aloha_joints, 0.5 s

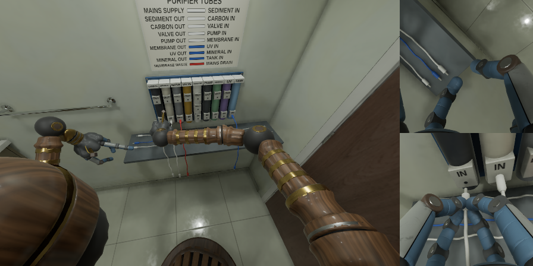R joints -13 79 -99 83 18 -64 -120, 689 442 998, 73 47 -49, -12 -63 -77, 6, tips 0 -12 178, 11 0 178, 0 13 179, -16 0 179. L joints 107 42 -61 119 69 -115 13, 420 619 982, 30 -21 -93, -91 -34 -21, 25, tips 0 23 179, 143 0 160, 0 -22 179, -146 0 158. Torso joints 338. Base. Head 15 44. Camera 114 27 1587, 69 18 -70, 26 -97 0
[1.864, 0.741, -1.058, 2.085, 1.200, -2.015, 0.228, 0.13, 0.000, 0.023, 0.179, 0.143, 0.000, 0.160, 0.000, -0.022, 0.179, -0.146, 0.000, 0.158, -0.231, 1.375, -1.733, 1.451, 0.306, -1.111, -2.102, 0.03, 0.000, -0.012, 0.178, 0.011, 0.000, 0.178, 0.000, 0.013, 0.179, -0.016, 0.000, 0.179, 0.338, 0.000, 0.000, 0.000, 0.263, 0.766]

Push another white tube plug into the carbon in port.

[1.864, 0.741, -1.058, 2.085, 1.200, -2.015, 0.228, 0.13, 0.000, 0.022, 0.179, 0.147, 0.000, 0.156, 0.000, -0.022, 0.179, -0.146, 0.000, 0.158, -0.245, 1.378, -1.727, 1.394, 0.320, -1.071, -2.122, 0.00, 0.000, 0.001, 0.170, -0.007, 0.000, 0.166, 0.000, -0.008, 0.166, 0.007, 0.001, 0.165, 0.338, 0.000, 0.000, 0.000, 0.261, 0.767]
